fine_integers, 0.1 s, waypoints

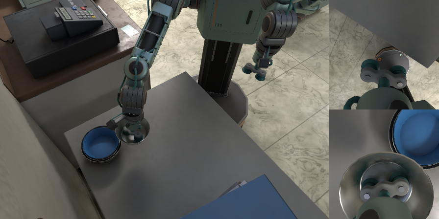R 739 -309 85, 23 -7 -97, -30 -95 0, 0. L 524 63 261, 2 -6 -100, -44 -89 5, 40. Camera 1116 -110 854, -55 -12 -83, -20 98 -1
73873,-30929,8475,30460,-4726,3761,0,52378,6293,26094,30050,-7036,543,4000

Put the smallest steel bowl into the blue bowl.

75069,-33456,8484,30286,-5171,4030,0,52423,6309,26141,30053,-7035,532,4000
